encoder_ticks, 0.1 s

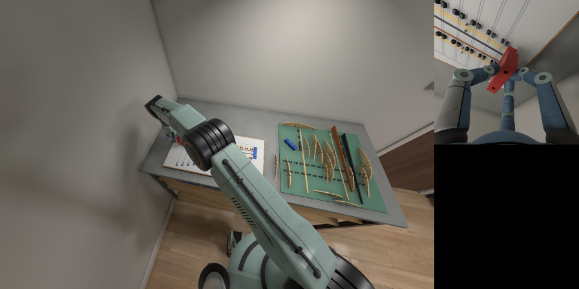R joints -52 67 45 -15 62 -31, 464 533 84, 17 -5 -98, 1 100 -5, 13, tips 0 -21 146, 7 9 142, -7 9 142. Torso joints 319. Base. Camera 37 224 737, 53 11 -84, 20 -98 0
1457,2813,2557,1879,2759,1691,13,0,-21,146,7,9,142,-7,9,142,319,0,0,2048

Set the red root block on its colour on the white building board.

1454,2845,2514,1858,2776,1704,0,0,-4,138,-1,-1,135,1,-1,136,319,0,0,2048
